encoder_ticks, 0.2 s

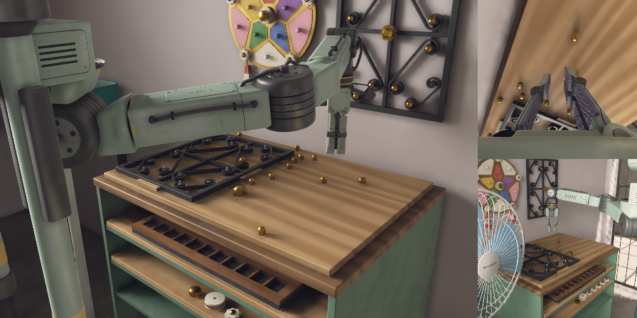R joints 51 95 -84 71 93 -98 -100, 825 -159 100, 0 0 -100, -85 -52 0, 24. Torso joints 620. Base. Camera -136 -697 477, 70 62 -36, 66 -75 -2
2623,3134,1094,2859,3107,935,910,24,620,0,0,2048

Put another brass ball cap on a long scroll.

2629,3138,1085,2854,3111,943,1082,24,620,0,0,2048
